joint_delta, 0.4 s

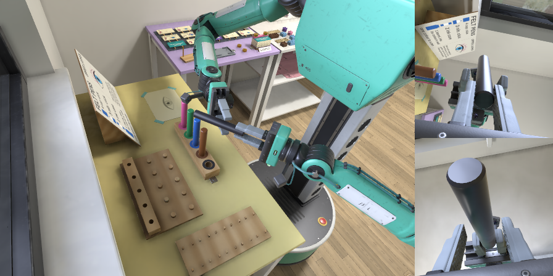R joints 31 52 -61 125 135 -8 7, 469 -40 259, 34 94 0, 1 0 -100, 45. L joints 15 40 -48 131 29 -16 99, 450 1 258, 50 -86 -1, 1 0 100, 22. Torso joints 662. Base. Camera 812 344 733, -41 -55 -72, -85 53 8

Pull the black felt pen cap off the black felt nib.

R501499498499499501501460 L500500500500500501500478 B500500500
